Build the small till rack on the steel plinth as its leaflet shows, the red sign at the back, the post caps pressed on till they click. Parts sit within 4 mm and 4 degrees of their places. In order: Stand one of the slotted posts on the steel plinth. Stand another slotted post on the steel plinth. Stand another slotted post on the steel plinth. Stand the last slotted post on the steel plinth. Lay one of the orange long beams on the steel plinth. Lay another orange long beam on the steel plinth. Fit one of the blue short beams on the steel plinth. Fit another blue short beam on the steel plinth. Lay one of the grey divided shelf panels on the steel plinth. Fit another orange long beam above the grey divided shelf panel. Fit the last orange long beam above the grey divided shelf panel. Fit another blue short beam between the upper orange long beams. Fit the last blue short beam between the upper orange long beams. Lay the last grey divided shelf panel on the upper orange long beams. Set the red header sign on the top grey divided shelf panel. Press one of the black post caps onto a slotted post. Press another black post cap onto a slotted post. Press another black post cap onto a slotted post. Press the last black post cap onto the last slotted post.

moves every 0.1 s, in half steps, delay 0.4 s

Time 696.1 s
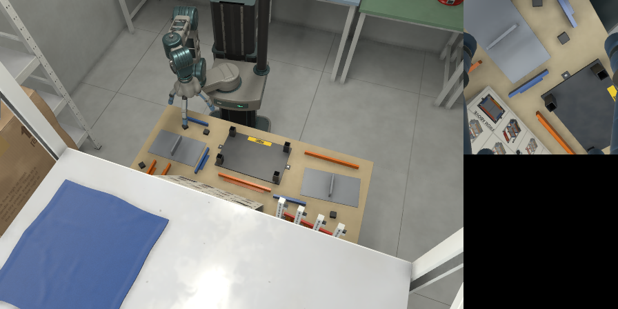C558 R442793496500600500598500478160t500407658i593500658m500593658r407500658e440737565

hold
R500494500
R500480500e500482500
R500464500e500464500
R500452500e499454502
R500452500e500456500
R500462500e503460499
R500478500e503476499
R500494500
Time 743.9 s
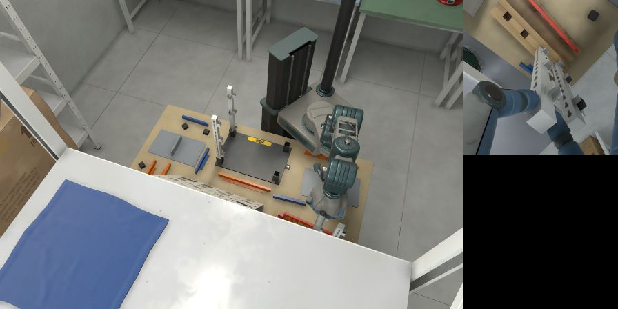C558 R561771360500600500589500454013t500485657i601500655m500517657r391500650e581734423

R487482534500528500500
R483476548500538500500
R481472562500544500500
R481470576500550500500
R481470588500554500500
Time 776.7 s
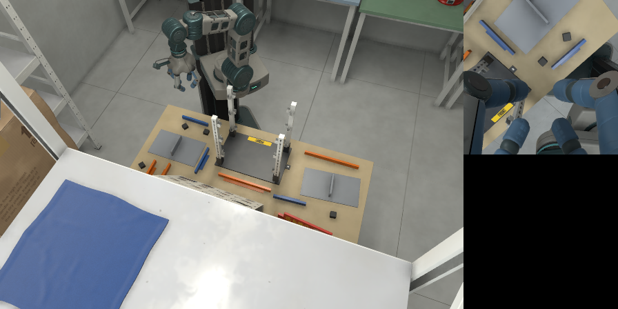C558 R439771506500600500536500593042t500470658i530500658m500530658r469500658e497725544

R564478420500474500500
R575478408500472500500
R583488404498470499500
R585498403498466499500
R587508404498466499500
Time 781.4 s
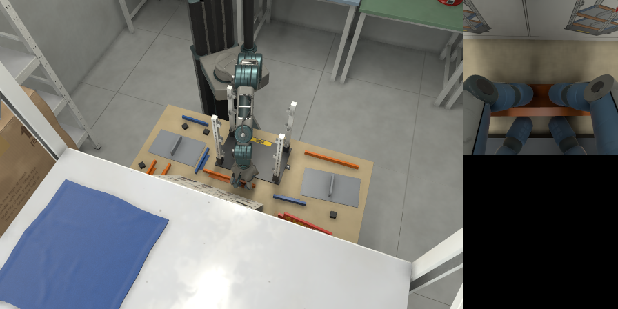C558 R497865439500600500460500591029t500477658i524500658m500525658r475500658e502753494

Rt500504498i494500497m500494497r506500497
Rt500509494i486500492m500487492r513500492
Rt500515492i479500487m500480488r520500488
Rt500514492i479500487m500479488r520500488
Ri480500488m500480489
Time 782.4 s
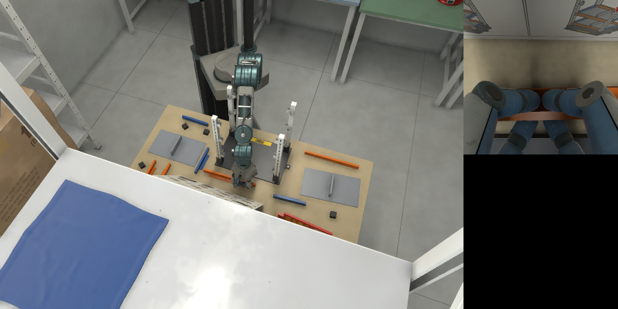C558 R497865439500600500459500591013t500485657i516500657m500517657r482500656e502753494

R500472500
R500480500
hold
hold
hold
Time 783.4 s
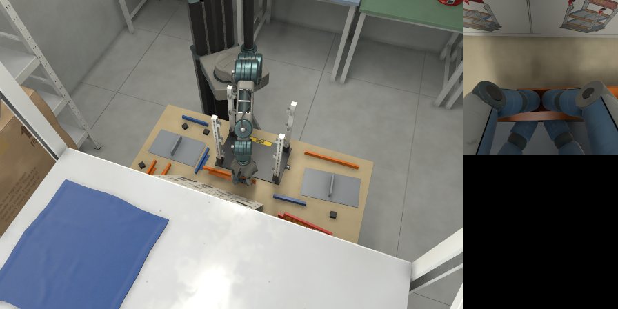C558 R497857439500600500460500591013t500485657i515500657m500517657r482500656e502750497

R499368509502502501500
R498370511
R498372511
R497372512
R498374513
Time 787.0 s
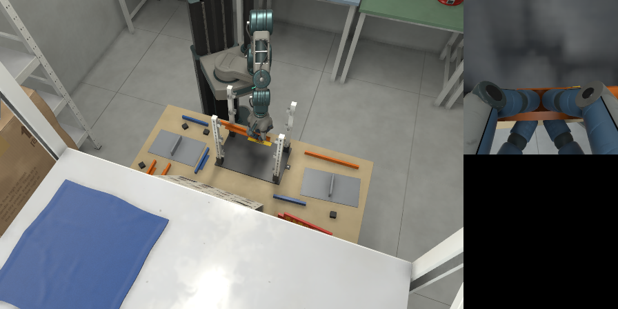C558 R517841487500600500469500595013t500485657i515500657m500517657r482500656e518728542

R497498512
R500500514502498501500
R503500514502496501500
R506502513500494500500
R506504509500494500500
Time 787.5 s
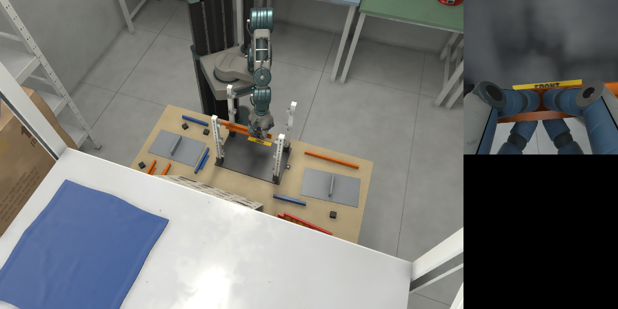C558 R517841490500600500468500595012t500485657i516500657m500516657r482500657e518727544

R504506505
R503508502
R502512504
R501516503
R501518503t500511494i479500487m499482489
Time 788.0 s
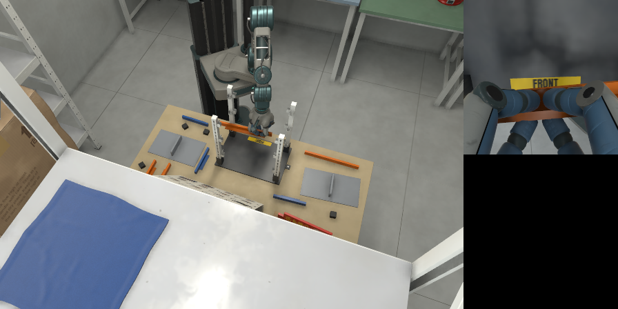C558 R518841493500600499462501593011t500485657i517500657m500516656r482500657e519727546

R501518503
R501514503
R501510503
hold
Rm499482490
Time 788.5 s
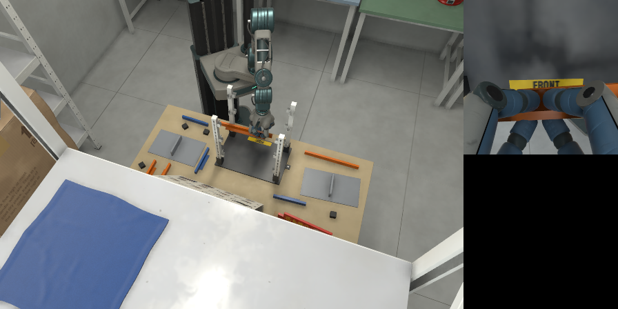C558 R519845493499600500462500592011t500485657i516500657m500516656r481500657e519728544

hold
Rm499483490
hold
R501494503
R501484503i479500489m499483491
R501474503
R501470503
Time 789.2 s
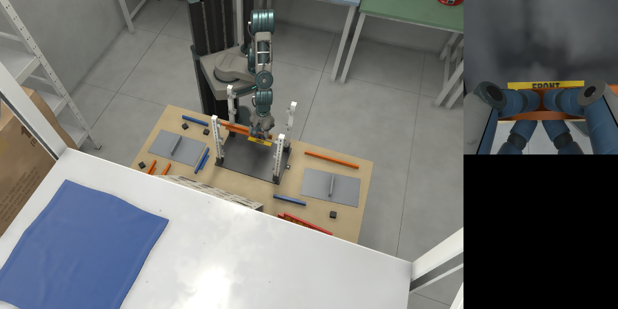C558 R519847493499600500462500592011t500486657i516500656m500516656r481500657e519728542

R499472502499504497500
R497476498499506494500
R494492494495510489500
R492508490493514486500
R492512480495516489500
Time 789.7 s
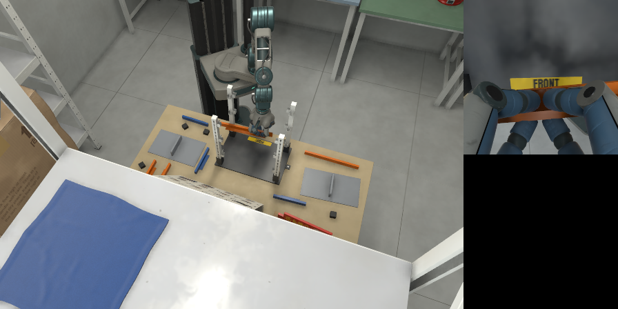C558 R519842493500600500462500592011t500486657i517500657m500516656r482500657e519727546

R493508474498516496500
R497504476500514500500
R498500482500510500500
hold
hold
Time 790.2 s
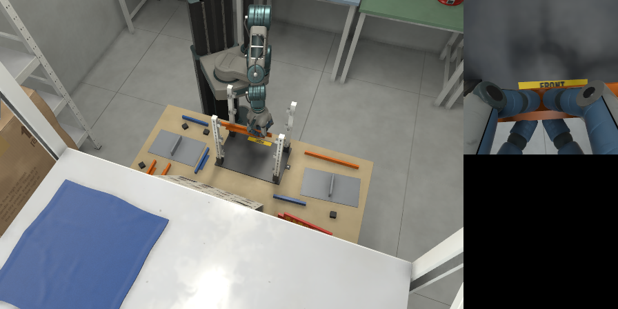C558 R517840490508600495469507595011t500486657i516500657m500516656r482500657e516727546

hold
Ri479499487m499483490r520499489
R501500498
R512500496500500500500
R522500495501498503500
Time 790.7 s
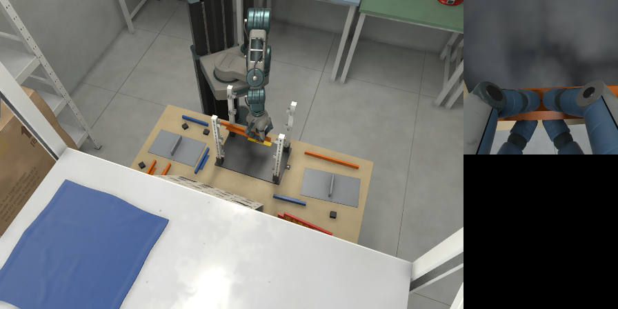C558 R517841487507600495476507597011t500486657i516500657m500516656r482500657e516727543

R526500493502498504500
R525500495501498503500
R518500502
R508500513500500500500
R500500514
R496500514i479499488m499483491r520499489
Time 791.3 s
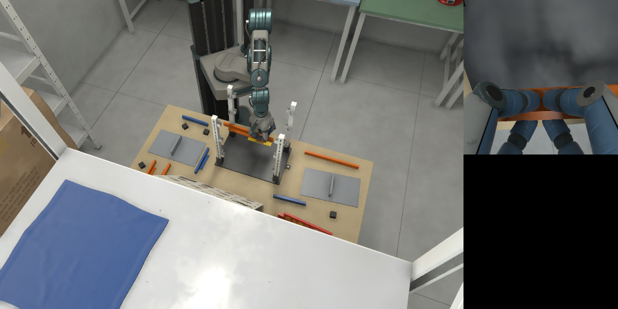C558 R521841486506600496474506596011t500486657i516500657m500516656r482500657e517728542

R496500514
R497500515
R502500516502500501500t500510495i478499488m499484492r520499489
R503500517502498501500i478499488m499484492r521499489
R505502515501496498500i478499487m499484491r521499488
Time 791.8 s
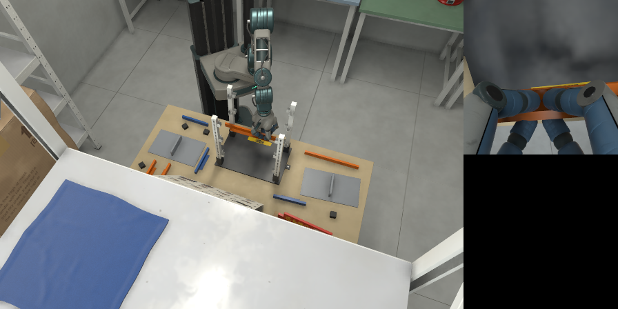C558 R523841487505600495472506596011t500486657i516500657m500516656r482500657e518728544

R506504513501496498500i478499487m499484491r521499488
R504508508i478499487m499484491r521499488
R502510504i478499487m499484491r521499488
R501514503i478499487m499484491r521499488
R501516503i478498487m499484491r521498488
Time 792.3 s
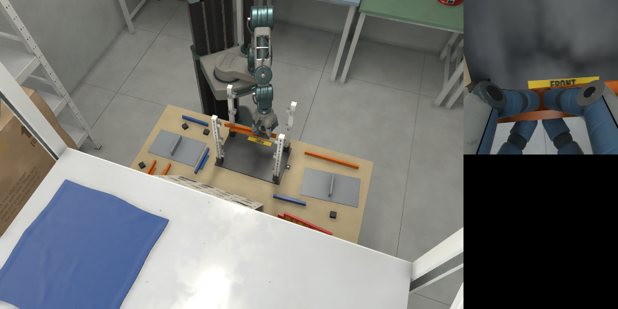C558 R523841490505600495467506594011t500486657i517500657m500516656r481500657e519727546

R502518504i478498488m499484492r521498488
R502518504i478498488m499485492r521498488
R501516503i479498488m499485492r522498488
Ri479498488m499485492r522498488
R499506504i479498488m499485492r522498487
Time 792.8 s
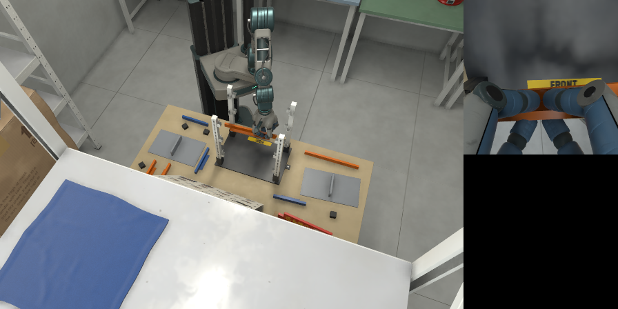C558 R524844491505600496465506594011t500486657i516500657m500515656r481500657e519728545

R499504504499504497500i479498488m499485492r522498487
Ri479498488m499485492r522498487
Ri479498488m499485492r523498487
R501502503i479498488m499485492r523498487
R501494503i479498488m499485492r523498487
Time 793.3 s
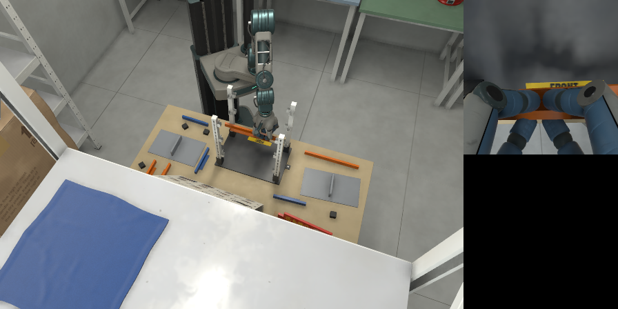C558 R524847491504600496466505594011t500486657i516500656m500516656r481500658e519728542

R501486503i479498488m499485492r523498486
R499480504i479498488m499485492r523498486
R499476504i479498488m499485492r523498486
R499476502i478498488m499485492r522498487
R498480496501506496500i478498488m499485492r522498487
R493490488498510492500i478498487m499485492r522498487
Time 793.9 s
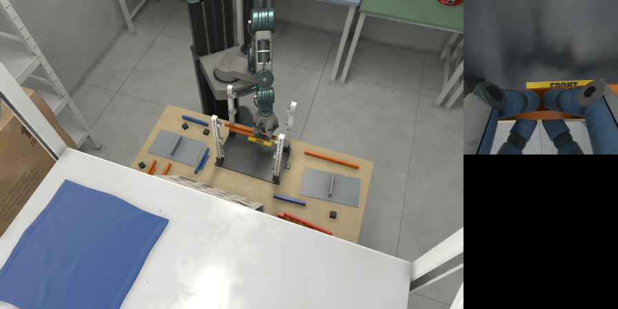C558 R524845491504600496465505594011t500486656i516500657m500516656r481500657e519728544

R490500482497512491500i478498487m499485492r522498487
R491504477499514494500i478498487m499484492r522498487
R492502476501514498500i478498487m499484492r522498487
R494502480500510500500i478498488m499484492r522498487
R498500484500508500500i479498488m499484492r522498487
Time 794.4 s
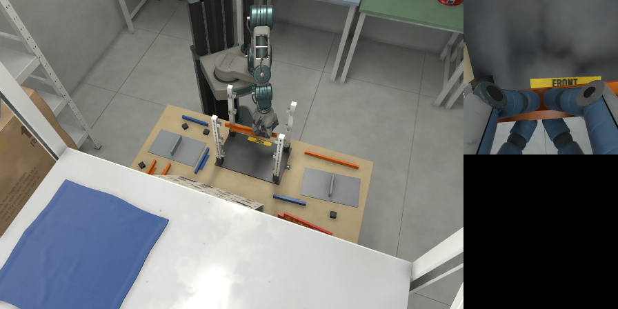C558 R523840490508600495467508594011t500486656i517500657m500516656r481500657e518727547

R500500493i479498487m499484491r522498487
Ri479498487m499484491r522498487
Ri479498487m499484491r522498487
Ri479498488m499484492r522498487
Ri479498488m499484492r522498487
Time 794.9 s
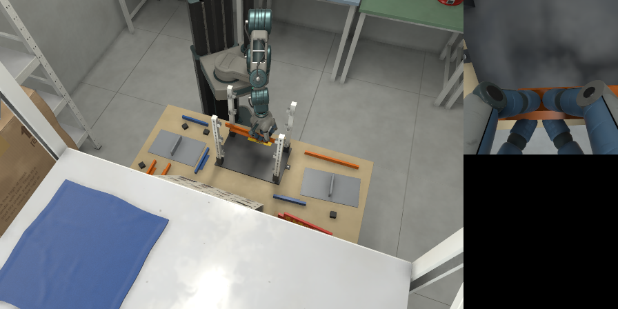C558 R522841484509599493476509597011t500486656i516500657m500516656r481500657e516728542

R506500502499498502500i479498488m499484492r522498487
R514500504499496504500i479498488m499484492r522498487
R515500510499498504500i479498488m499484492r522498487
R507500514i479498488m499484492r522498487
R496500517t500509495i479498487m499484491r523498486
R491500518i478498487m499485491r523498486
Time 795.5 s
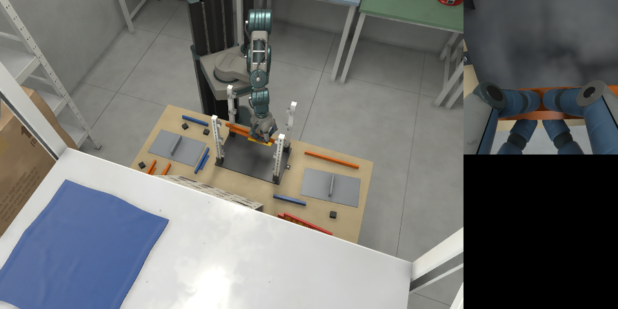C558 R522841484509599493476509597011t500486656i516500657m500516656r481500657e517728542

R492500516i478498487m499485491r523498486
R497500515502502501500i478498487m499485492r523498486
R501500517502500501500i478498487m499485492r523498486
R503500517502496501500i478497487m499485492r523498486
R507502514503496499500t500509496i478497487m499485493r523498487
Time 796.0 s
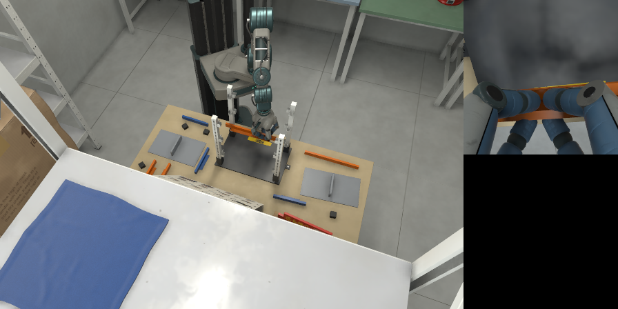C558 R523841487507599493474509596011t500486656i517500657m500516656r481500657e518727545

R508504513503496499500i478497487m499485493r523497487
R507506507i478497487m499485493r523497487
R505508503i478497487m499485492r523497487
R503514502i478497487m499485492r523497487
R502518504i478497487m499485492r523497486
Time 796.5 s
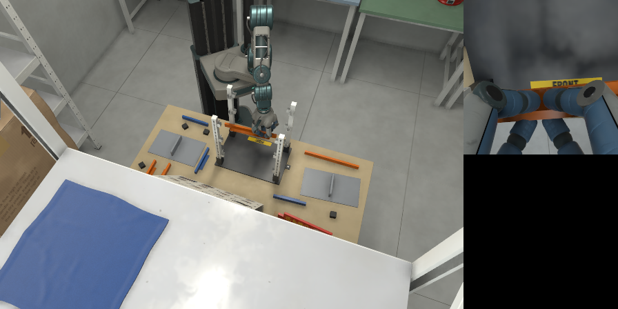C558 R524841490507600493468508594011t500486656i517500657m500516656r481500657e518727547

R502518504i478497487m499485492r523497486
R501518503i478497487m499486492r524497486
R501514503i478497487m498486492r524497486
R501510503i478497488m498486493r524497486
Ri478497488m498486493r524497486
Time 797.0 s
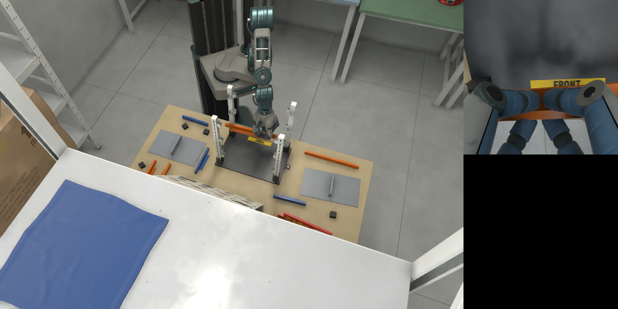C558 R524844491507600494466508594011t500486657i516500657m500516656r481500657e519727545

Ri478497488m498486493r524497486
Ri478497488m498486493r524497486
Ri478497488m498486493r524497486
Ri479497488m498486493r524497485
R501496503i479497488m498486493r524497485
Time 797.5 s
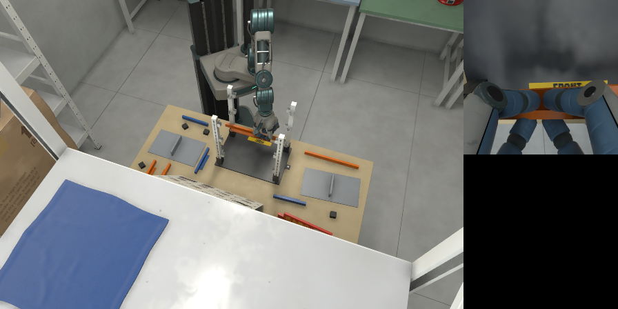C558 R525847491506600494466507594011t500486657i516500656m500516656r481500657e519728543

R499488504i479497488m498486493r524497485
R499480504i478497488m498486493r524497485
R501476503i478497488m498486493r524497485
R500478500498506496500i478497488m498486493r524497486
R498482496498506496500i478497487m498486493r524497486
R495490489497510493500i478497487m498486493r524497486
R492498480497512493500i478497487m498486493r524497486
R492502476498514496500i478497487m498486493r524497486
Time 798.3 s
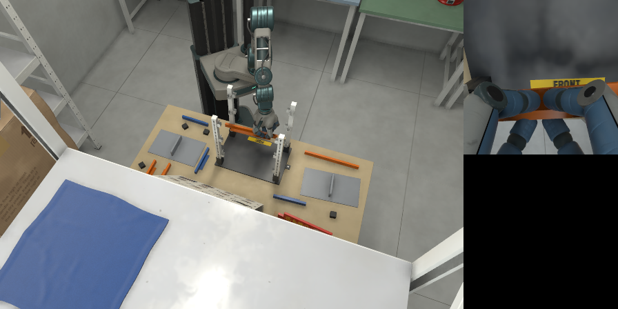C558 R524843491506600494466508594011t500486657i517500657m500516656r481500657e519727546

R495502475498514499500i478497487m498486493r524497486
R496500481500510500500i478497487m498486493r524497486
R497500486500506500500i478497487m498486493r524497486
R498500492500504500500i478497487m498486493r523497486
R499500497i478497487m498486493r523497486
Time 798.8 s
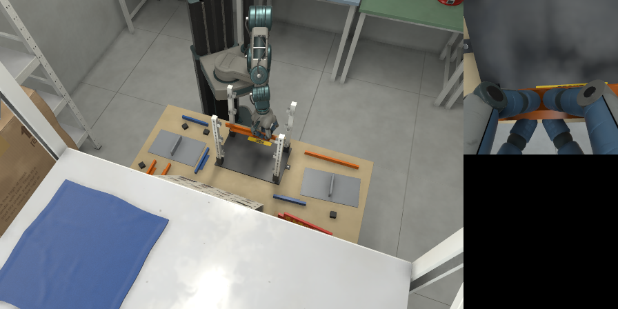C558 R523841487510599491472512595011t500486657i517500657m500516656r481500656e517727546

Ri478497487m498486493r523497486
Ri478497487m498486493r523497486
Ri478497487m498486493r523497486
Ri478497487m498486493r523497486
R508500503501498503500i478497487m498486493r523497486
R516500505501496506500i478497487m498486493r523497486
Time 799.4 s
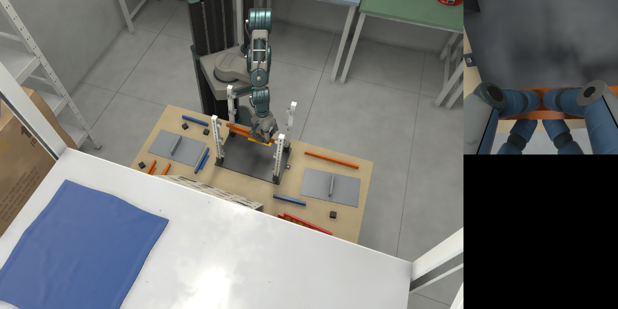C558 R523841484509599490477512597011t500486657i516500657m500516656r481500656e517727543

R515500510i478497487m498486493r523497486
R507500514i478497487m498486493r523497486
R496500517502500501500i478497487m498486493r524497486
R489500517i478497487m498486493r524497486
R492500516i478497487m498486493r524497486
R496500514i478497487m498486493r524497486
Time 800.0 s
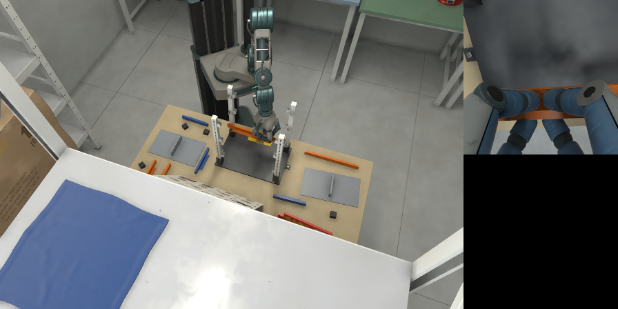C558 R525841485507599491475511596011t500486657i517500657m500516656r481500656e518727544

R502500516500500500500i478497487m498487493r524497486
R506500516500496500500i477497487m498487493r524497486
R507502514502496501500i477497487m498487493r524497486
R508504510503496499500i477497487m498487493r524497486
R507506507i477497486m498487493r524497486
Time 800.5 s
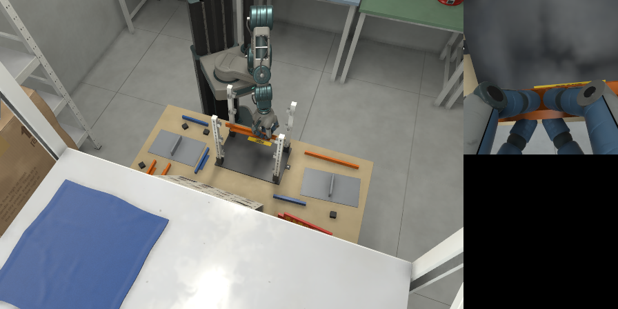C558 R524841488507599491473511596011t500486657i517500657m500516656r481500656e518727547

R507508504i477497487m498487493r524497486
R505512503500504500500i477497487m498487493r524497486
R503516502i477497487m498487494r524497486
R501518503i477497487m498487494r524497486
R501518503t500510495i477497487m498487494r524497486
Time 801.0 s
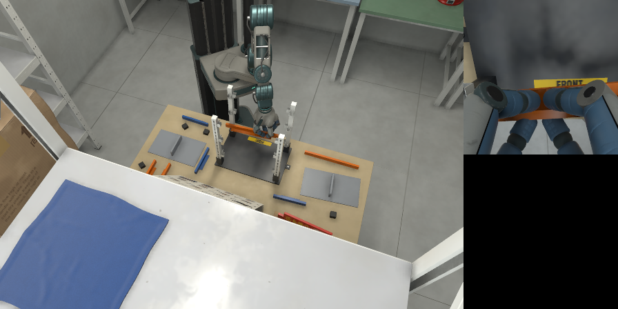C558 R525842491508599492466510594011t500486657i517500657m500516656r481500657e519727548

R501516503i478497487m498487494r524497486
R502510504i478497487m498487493r524497485
R502506504i478497487m498487493r525497485
Ri478497487m498487494r525497485
Ri478497487m498488494r525497485
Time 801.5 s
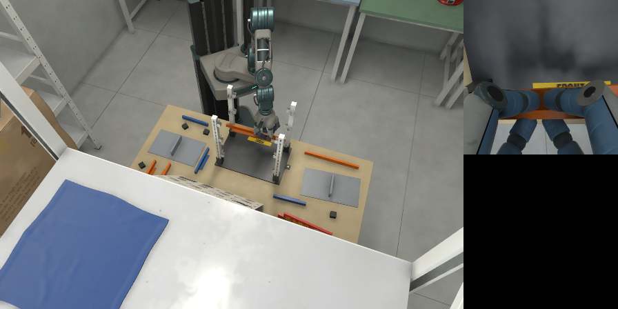C558 R525846491507599492466510593011t500486657i516500657m500516656r481500657e519727545

Ri478497488m498488494r525497485
R501500503i478497488m498488494r525497485
R501494503i478497488m498488494r525497485
R501488503i478497488m498488494r525497485
R501480503i478497488m498488494r525497485
R501476503i478497487m498488494r525497485
R500478500499506497500i478497487m498488494r525497485
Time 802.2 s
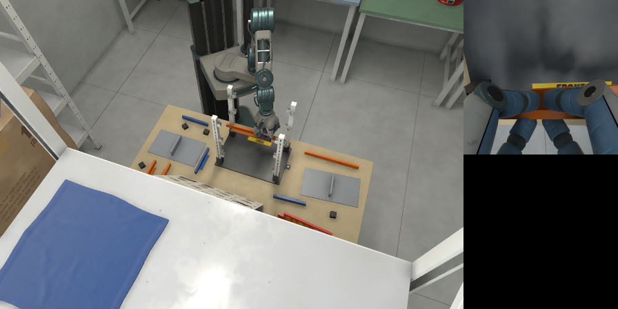C558 R526847491506599492466510593011t500486657i517500657m500516656r481500657e519728544

R498482496498508496500i477497487m498488494r524497485
R494490487497510493500t500509495i477497487m498488494r524497485
R492498480496512492500i477497487m498488494r524497485
R492502476496514495500i477497487m498487494r524497486
R495502475498514499500i478497487m498487494r524497486
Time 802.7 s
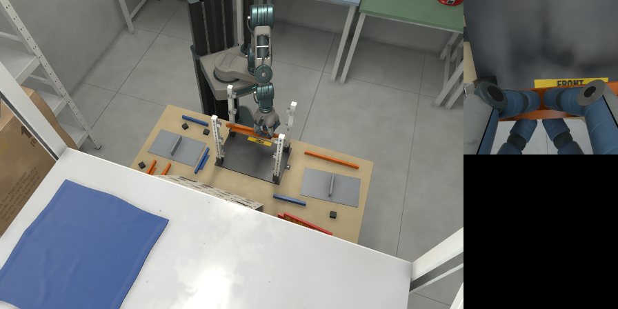C558 R525842491507599491466511594011t500486657i517500657m500516656r481500657e519727548

R497502479500510500500i478497487m498487494r524497486
R497500486500508500500i478497487m498487494r524497486
R497500493i478496487m498487494r524497486
Ri478496487m498487493r524497485
Ri478496487m498487493r524497485
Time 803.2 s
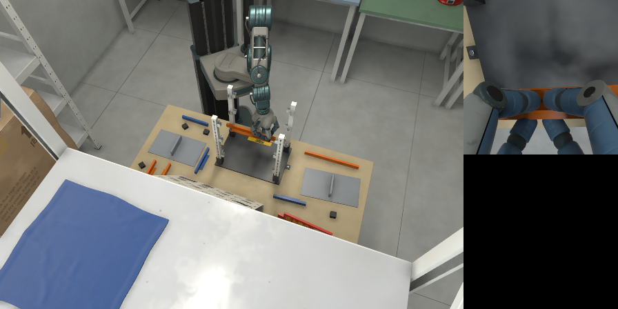C558 R524841485510599487475515596011t500486657i516500657m500516656r481500656e517727546

Ri478496487m498487493r524497485
Ri478496487m498487494r524497486
R506496499501498503500i478496487m498487494r524497486
R509492497504496505500i478496487m498487494r524497486
R510494492502494504500i478496487m498487494r524497486
R509498489501492503500i478496487m498487494r524497486
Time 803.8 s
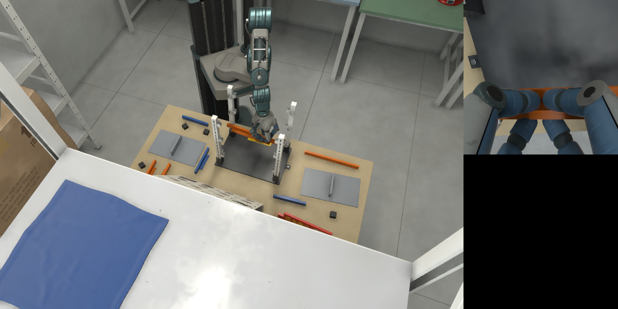C558 R523841483510599487478515596011t500486657i516500657m500516656r481500656e517727544

R515500491500488500500i478496487m498487493r524497485
R524502497500484500500i478496487m498487493r524497486
R524504504500484500500i478496487m498487493r524497486
R522502510500486500500i478496487m498487493r524497486
R513500509i478496487m498487493r524497486
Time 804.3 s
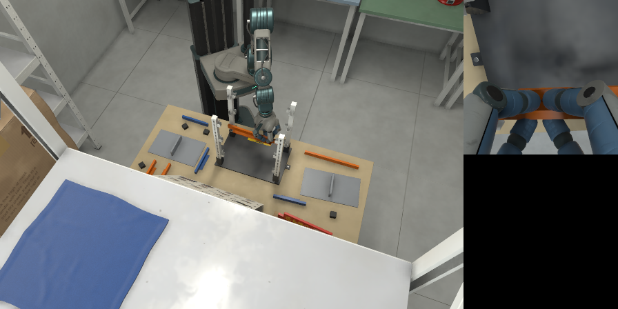C558 R525840482508599489473513595011t500486656i516500657m500516657r481500656e518727543

Ri478496487m498487493r524497486
R500500500i478496487m498487494r524497486
Ri478496487m498487494r524497486
Ri478496487m498487494r524497486
R501498503502498504500i478496487m498486493r524497486
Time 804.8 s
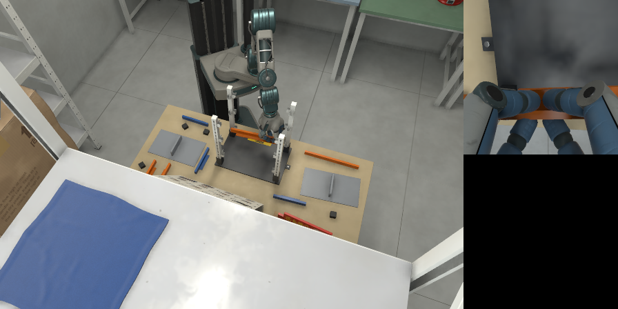C558 R531841483509599490462513592011t500486656i516500657m500516657r482500656e520728543

R503496507504496505500i478496487m498486493r524497486
R505498511504496505500i478496487m498486493r524497486
R507500514i478496487m498486493r524497486
R509500511i478496487m498486493r524497486
R510500507i478496487m498486493r524497486
R510500507i478496487m498486493r524497486
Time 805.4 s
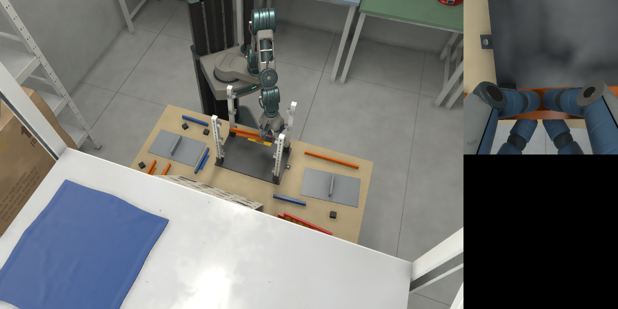C558 R531840484508599491461511591011t500486656i516500657m500516657r482500656e520728543

R507500507501502503500i478496487m498486493r524497486
R504498508501504503500i478496487m498486493r524497486
R503498507500506500500i478497487m498486493r524497486
R501500503501508498500i478497487m498486493r524497486
R499502502500510500500i478497487m498486493r524497486
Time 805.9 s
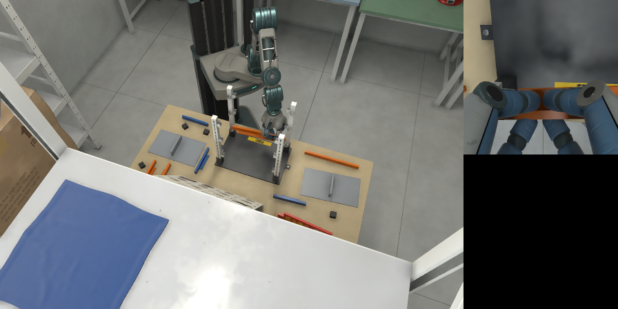C558 R534841486507599492460510591011t500486656i516500657m500516657r482500656e521728545

R497506501500506500500i478497487m498486493r524497486
R499510502499502497500i478497487m498486493r524497486
R497514501498500496500i478497487m498486493r524497486e501506496
R497518501498500496500i478497487m498486493r523497486e502508494
R499518502499500497500i478497487m498486493r523497486
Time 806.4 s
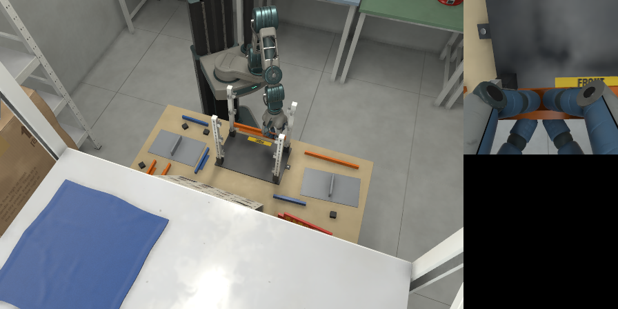C558 R534841487506600492466509593011t500486656i516500657m500516657r482500656e522728546

R500518500499500497500i478497487m498486493r523497486
R497514501i478497487m498486493r523497486
R497508501i478497487m498486493r524497486
Ri478496487m498486493r524497486
Ri478496487m498486493r524497486
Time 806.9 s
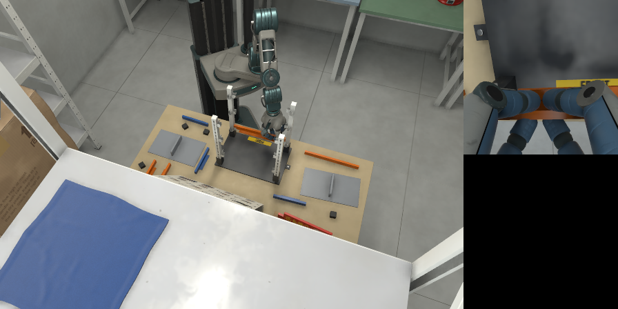C558 R534845488509599491467511594011t500486656i516500657m500516657r481500656e522729544

R500500500i478496487m498486493r524497486
Ri478496487m498486493r524497486
Rt500507497i483497491m499490495r518497490
Rt500502499i494499497m500496498r506499497
R500498500t500499500i501500500m500501500r499500500
Rt500497500i503500500m500503500r497500500
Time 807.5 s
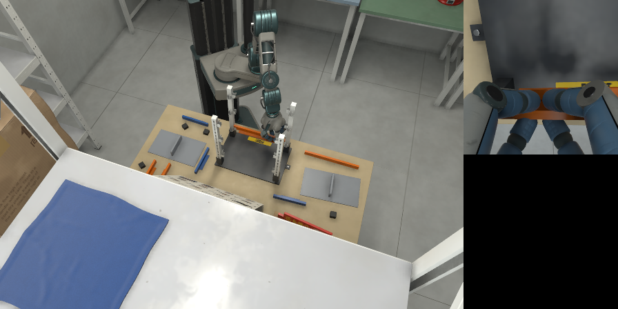C558 R534847488509599491467512594012t500486657i516500657m500517657r481500656e522729542

R497496501t500495500i505500500m500505500r495500500
R489488505t500485500i513500500m500514500r486500500
R480480508t500484500i515500500m500515500r485500500
R478470512500498500500t500490500i510500500m500509500r491500500
R481464518502496501500i503500500r500500501
R499468545505488503500m500499500
R520478571506482506500
R535484581504480505500r502500500
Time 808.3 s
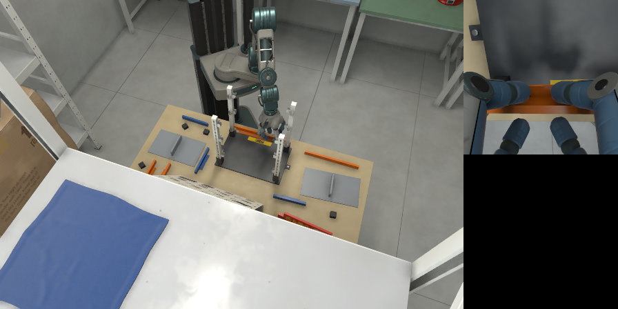C558 R531843489509599491467512593042t500470657i530500657m500530657r467500657e521728545

R542484578504476505500e518498574
R558480572504468505500
R579478569502460504500
R593478547502450501500
R601478521502444501500
